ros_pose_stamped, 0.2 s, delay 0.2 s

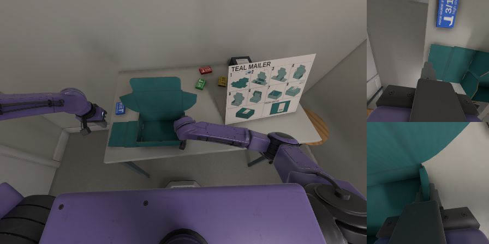R 456 -20 28, 54 0 -84, 0 -100 0, 14. L 442 365 82, 9 0 -100, 0 -100 0, 0. Base. Head -2 61. Camera 114 -2 676, 48 -2 -88, -4 -100 0
right_pose: {position: {x: 0.4556, y: -0.0203, z: 0.0285}, orientation: {x: 0.960, y: 0.002, z: 0.279, w: 0.000}}
right_gripper: {position: 0.0136}
left_pose: {position: {x: 0.4419, y: 0.3653, z: 0.0822}, orientation: {x: -0.999, y: -0.001, z: -0.043, w: 0.002}}
left_gripper: {position: 0.0000}
base: {forward: 0.0000, left: 0.0000, turn_left: 0.000}
head: {pan: -0.038, tilt: 1.069}

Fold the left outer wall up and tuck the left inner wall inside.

right_pose: {position: {x: 0.4576, y: -0.0203, z: 0.0243}, orientation: {x: 0.959, y: 0.001, z: 0.283, w: -0.002}}
right_gripper: {position: 0.0083}
left_pose: {position: {x: 0.4394, y: 0.3831, z: 0.0349}, orientation: {x: -1.000, y: -0.002, z: -0.001, w: -0.001}}
left_gripper: {position: 0.0004}
head: {pan: -0.035, tilt: 1.068}
